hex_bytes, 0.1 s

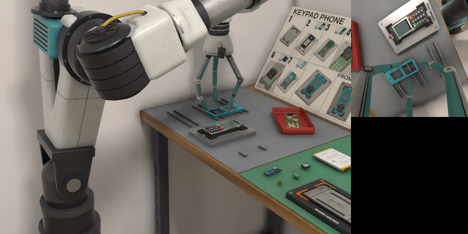R 116 495 1279, 0 100 0, -88 0 47, 64, tips 0 -38 200, 33 19 200, -33 19 199. Camera 537, 0 39 92, 100 1 0

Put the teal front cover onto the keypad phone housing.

8057FC831800800800A23800800800800800800800800800
